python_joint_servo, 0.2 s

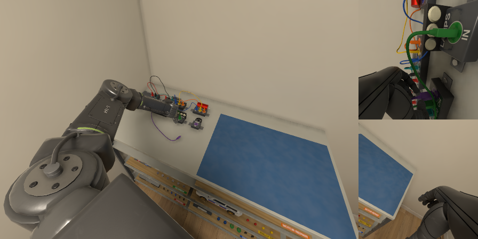R joints 118 113 -93 133 85 -78 20, 344 -419 310, 0 0 -100, 100 1 0, 81, tips 13 -10 103, 18 89 104, 3 90 105, -11 90 102, -24 88 86. L joints 79 51 -121 71 20 -55 64, 589 517 47, -4 72 -70, -99 -13 -8, 7, tips 15 -25 91, 15 -53 92, 5 -37 62, -8 -34 55, -18 -33 50. Torso joints 802. Base. Head 37 46. Camera 117 48 624, 56 42 -72, 60 -80 0
right.servo_j([2.054, 1.980, -1.628, 2.323, 1.479, -1.368, 0.344])
right.gripper.move(0.081)
right.move_thumb(0.013, -0.010, 0.103)
right.move_index(0.018, 0.089, 0.104)
right.move_middle(0.003, 0.090, 0.105)
right.move_ring(-0.011, 0.090, 0.102)
right.move_little(-0.024, 0.088, 0.086)
left.servo_j([1.379, 0.897, -2.120, 1.243, 0.346, -0.965, 1.124])
left.gripper.move(0.007)
left.move_thumb(0.015, -0.025, 0.091)
left.move_index(0.015, -0.053, 0.092)
left.move_middle(0.005, -0.037, 0.062)
left.move_ring(-0.008, -0.034, 0.055)
left.move_little(-0.018, -0.033, 0.050)
torso.move(0.802)
base.move(0.000, 0.000, 0.000)
head.move(0.638, 0.799)

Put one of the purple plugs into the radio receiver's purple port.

left.servo_j([1.389, 0.904, -2.117, 1.246, 0.368, -0.954, 1.104])
left.gripper.move(0.008)
left.move_index(0.015, -0.053, 0.091)
left.move_middle(0.005, -0.037, 0.063)
